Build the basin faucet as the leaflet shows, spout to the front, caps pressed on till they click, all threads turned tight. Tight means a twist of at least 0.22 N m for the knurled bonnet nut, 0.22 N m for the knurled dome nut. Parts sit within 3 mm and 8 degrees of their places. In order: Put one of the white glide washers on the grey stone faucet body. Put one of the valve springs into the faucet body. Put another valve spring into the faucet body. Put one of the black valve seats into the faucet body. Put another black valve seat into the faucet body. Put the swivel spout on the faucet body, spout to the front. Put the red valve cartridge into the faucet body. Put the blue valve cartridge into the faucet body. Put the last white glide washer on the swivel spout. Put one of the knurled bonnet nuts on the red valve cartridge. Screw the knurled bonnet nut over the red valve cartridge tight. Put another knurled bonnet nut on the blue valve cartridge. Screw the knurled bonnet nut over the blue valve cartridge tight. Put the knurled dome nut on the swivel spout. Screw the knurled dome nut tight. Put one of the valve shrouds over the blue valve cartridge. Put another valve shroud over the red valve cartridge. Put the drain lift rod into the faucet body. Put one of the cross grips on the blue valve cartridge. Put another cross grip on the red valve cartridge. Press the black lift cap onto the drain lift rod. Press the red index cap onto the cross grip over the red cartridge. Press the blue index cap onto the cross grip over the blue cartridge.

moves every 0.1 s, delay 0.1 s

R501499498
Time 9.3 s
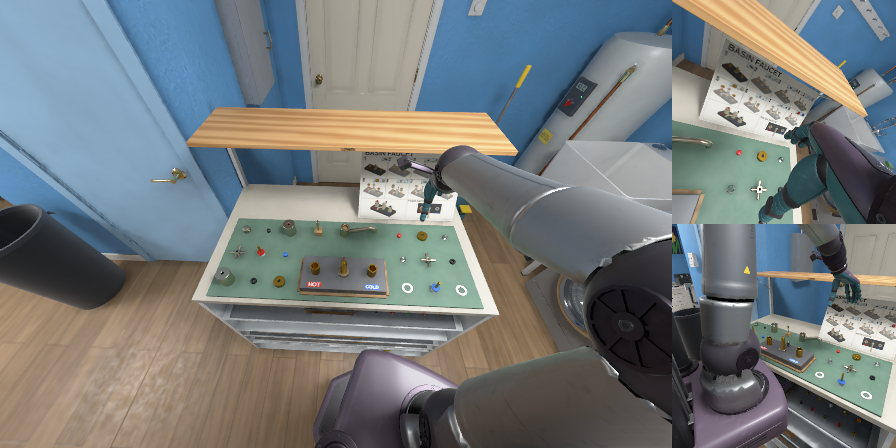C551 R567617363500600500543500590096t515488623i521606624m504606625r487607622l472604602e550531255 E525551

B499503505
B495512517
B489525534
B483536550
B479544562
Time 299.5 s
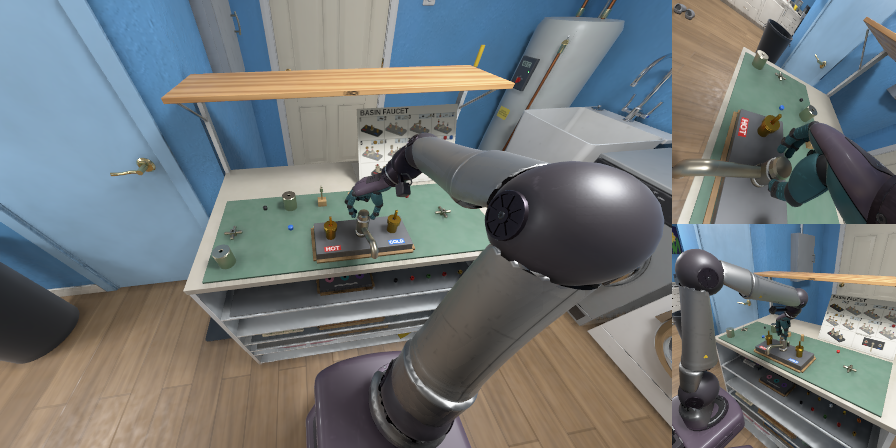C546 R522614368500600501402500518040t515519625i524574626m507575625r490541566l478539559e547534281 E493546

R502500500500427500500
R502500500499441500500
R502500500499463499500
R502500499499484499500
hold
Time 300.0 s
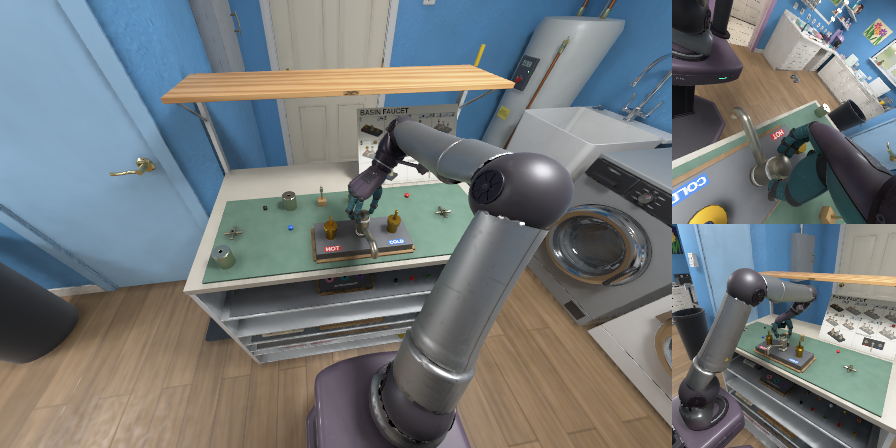C546 R522614368499600500420500441040t515519625i524574626m507575625r490541566l478539559e556544302 E493546

hold
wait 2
Rt500502500i500498500m500499500
Rt500506500i500494500m500490500
R500499499500501500500m500490500
Rt500506500i500494500m500495500
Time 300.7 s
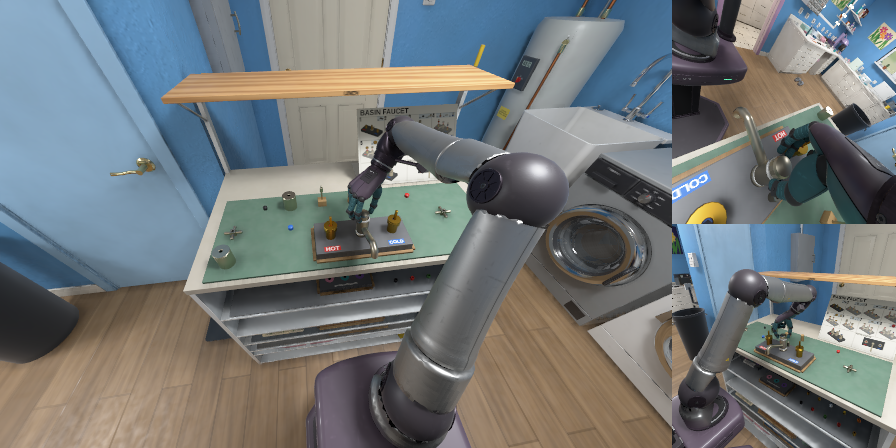C546 R522614369500600500421500439035t515522625i524572626m507572625r490541566l478539559e557545304 E493546

R500499499500502500500t500502499i500499499
Rt501518495i499492498m499492497r500500499l501500499
R501500499500505500500t503533488i498485495m499484493r500500497l501500497
R500499498500523500500t504539483i497481494m499480491
R500499498501545500500t503531488i498486495m499484493r500500497l501501497
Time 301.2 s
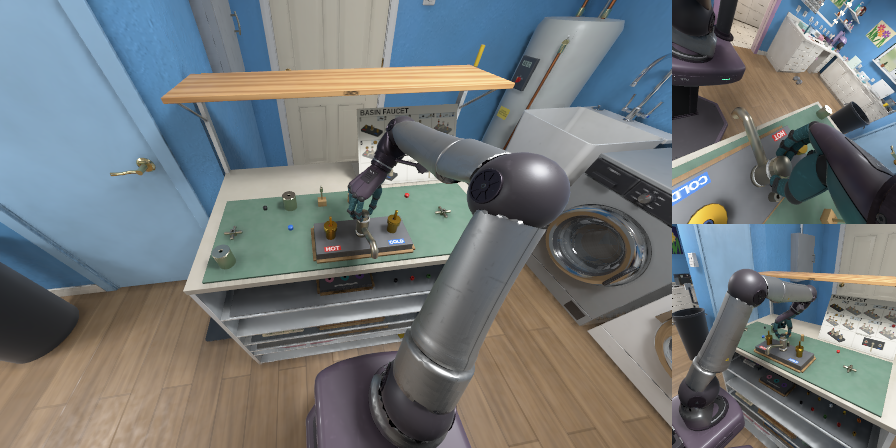C546 R522614368500600500419500441026t516526624i524566625m506567625r490541565l479539558e556545303 E493546

R499499498501562500500t502525492i498489497m499487495r500500497l501501498
R499499499500569500500t502524492i499490497l500501498
R499499499500571500500t502525491r499500497l500500498
R500499499500572500500
R500499499501572500500t502526491i498489497r500501497l500500498
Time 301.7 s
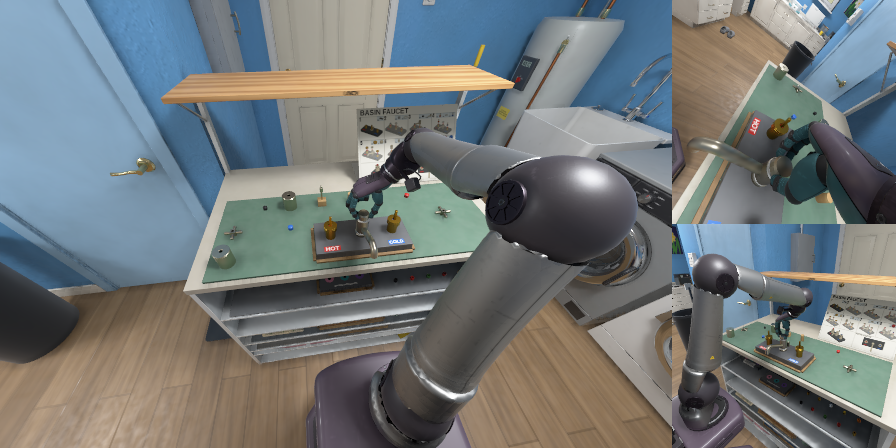C546 R522614368500600499401501515025t515526624i524566625m505567625r490541560l479540554e550536285 E493546

R500499499501571500500
R501499499501563500500t502524492i498490497r500501498l500501498
R501499499501553500500
R501499499501546500500r499501499l500501499
R501499499501542499500
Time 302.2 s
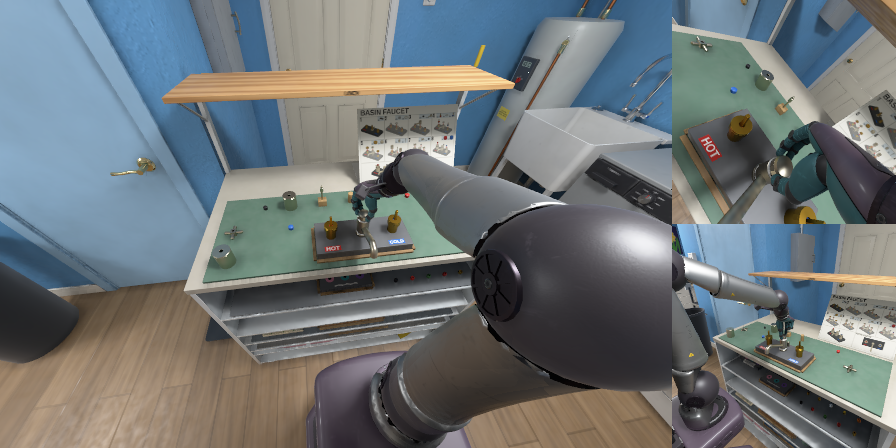C546 R522614369500600499454501589025t515527624i524566625m505568625r490541557l478541551e536532263 E493546

R501499499501541499500
R501499499500539499500t502524492i498488496m501485494r500501499
R501499499500539500500
R501499499500541500500t503525491i498487496
R501499499500544499500
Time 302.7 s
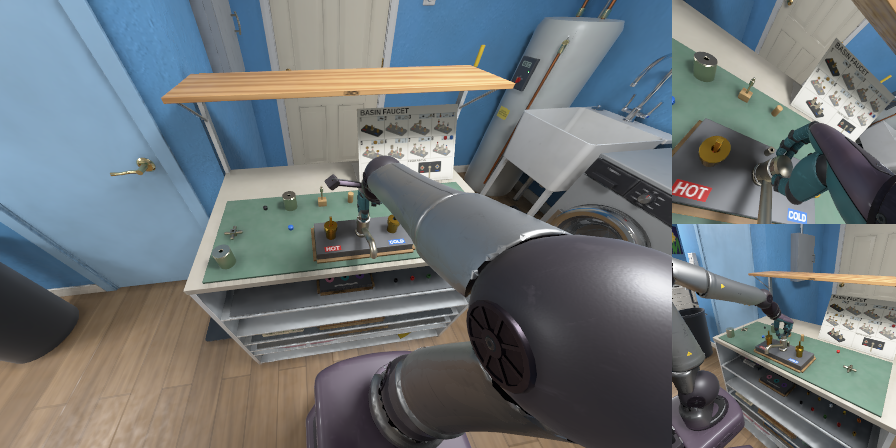C546 R522614369499600500510501599025t514527624i524567625m507569625r490543556l478541551e533532259 E493546

R502499499500545499500t505526491m498483493
R502499499500544498500
R502498499500542499500
R502498499500540499500e517505544
R502498498500538499500
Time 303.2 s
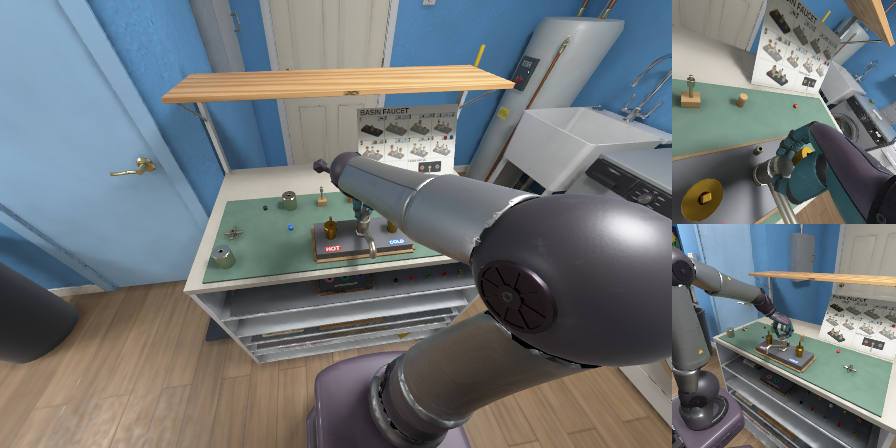C546 R521614369499600500565500576025t513528624i524567625m506569625r490543556l478541551e538532269 E493546

R502499498499538499500
R502499498499537499500t508526491m499482493
R503499497499529499500
hold
Rt511525492m500484494
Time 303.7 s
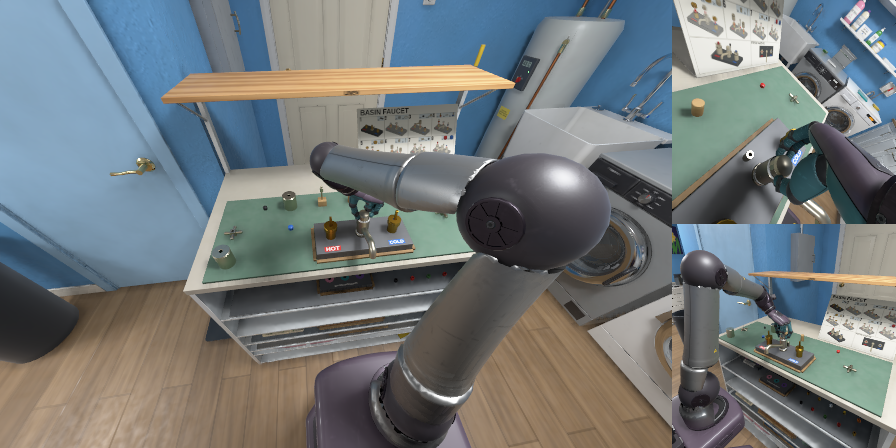C546 R522614369500600501594500535024t510528623i524566625m506568625r490543556l478541551e542535285 E493546

hold
Rt512524492i497489497m500485494
Rt512523492
Rt508514497i498493499m499491497
Rt501503500i500499500m499498500
Rt499498500i500501500m500502500
Rt500497500i500503500m500504500
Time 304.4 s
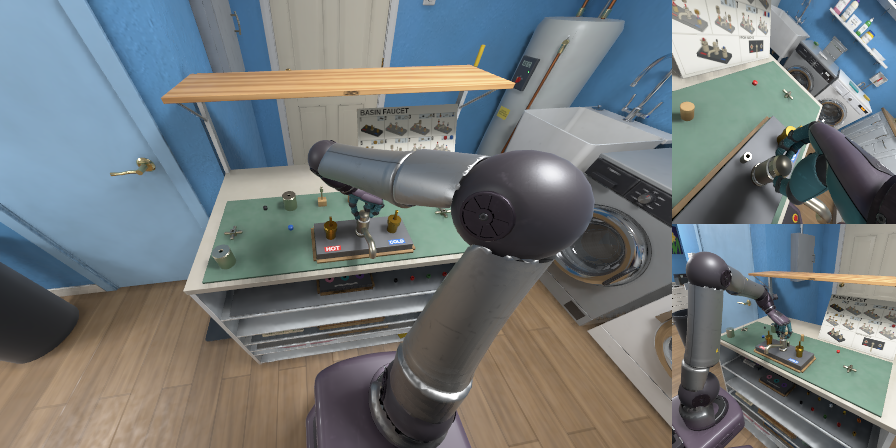C546 R522614369500600501596500529026t511526624i525567625m506568625r490543556l478541551e542535287 E493546

R500499499t501492500i499507500m500508500r500499501l500499501
Rt503481500i500520500m500517500r500499502l501498503
Rt503485500i499517500m500513500r500498506l501498505
Rt503491500i499509500r500499504
hold
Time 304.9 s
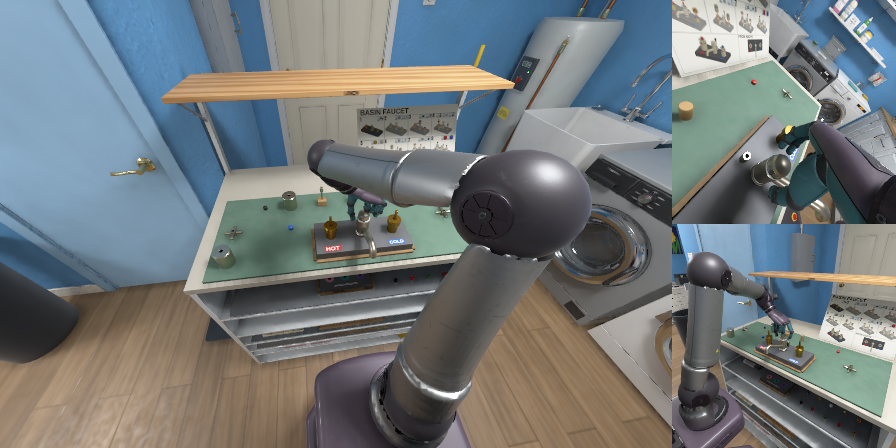C546 R522614369500600500596500529059t513510624i525585626m506584626r490541559l479539554e542535287 E493546

Rr500500502l500500502
Rt501500500
R501499499r500500502l500500502
Rr500500502
Rr500500502l500500502
R501496499r500500502
R499490500
R494483503500498500500r500499501
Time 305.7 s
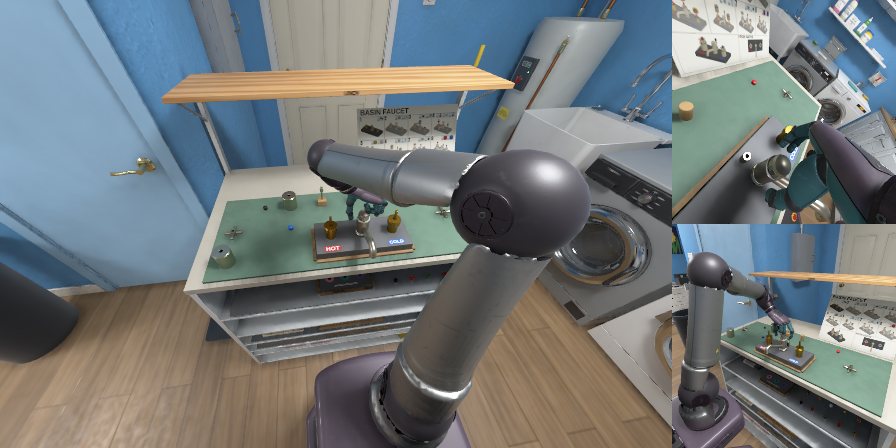C546 R522614369500600500596500529062t515508624i524586626m506585625r490541565l478539559e542535287 E493546

R484476509500494500500
R472475517500489500500
R458481526500484500500
R448491532500481500500e494514540
R442499535500479500500e490519546
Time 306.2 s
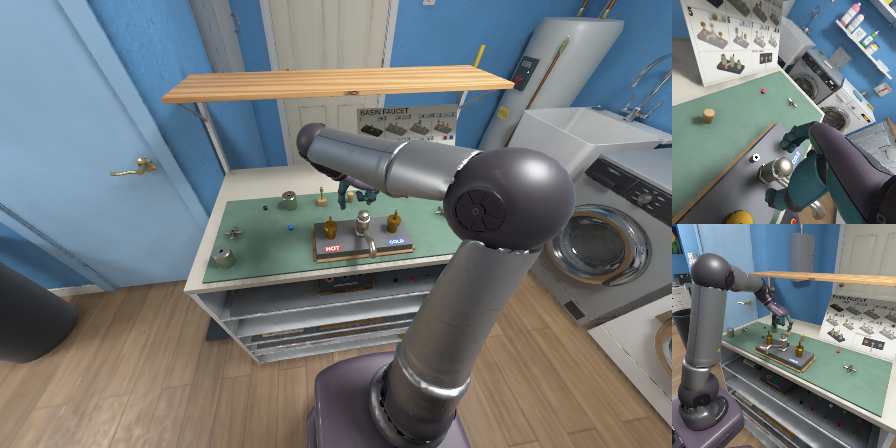C546 R514606374500600500592500538062t515508624i524586626m506586625r490540566l478539559e541536291 E493546

R440505536500478501500
R439507536500478501500
R439509537501478501500
R440510537501478500500
R441513537501478500500e473529538
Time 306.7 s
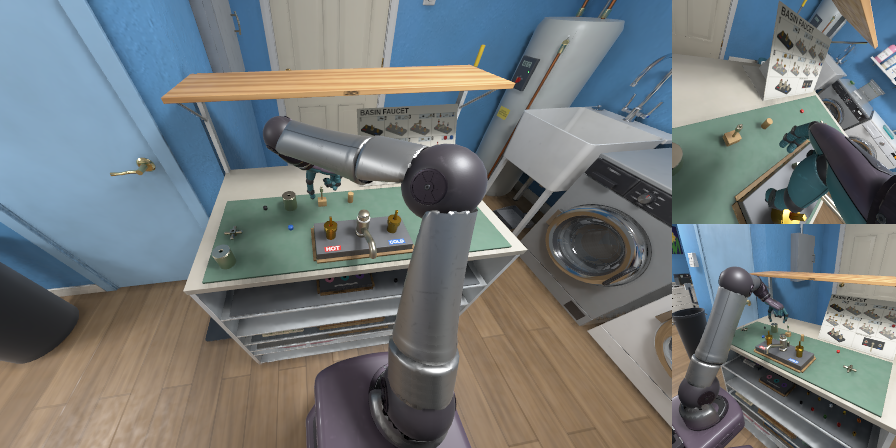C546 R489607389500600499577500564062t515508624i524586626m506586625r490540566l478539559e534545309 E493546

R441516536501478501500e471532536
R444520534501479501500e471533533
R451524530501481501500e473532527
R462525523501485500500
R476523515501490501500
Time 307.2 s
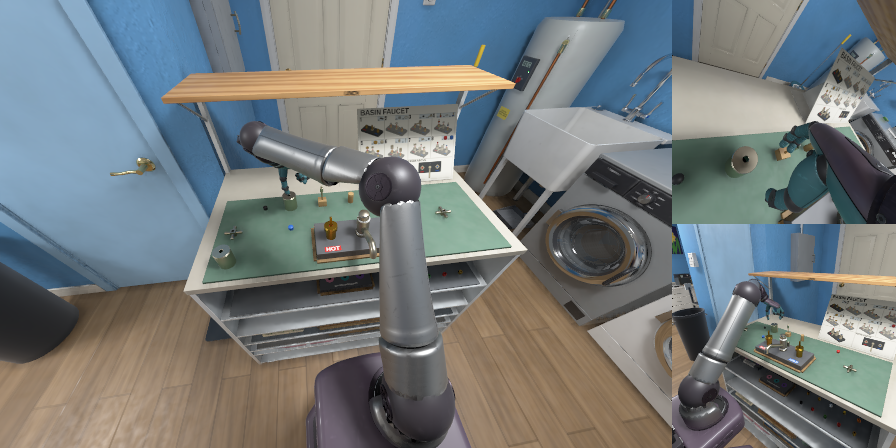C546 R466614404500600499554501584062t515508624i524586626m506586625r490540566l478539559e522558324 E493546

R487518508
R495510503501498501500
R499505501
hold
hold
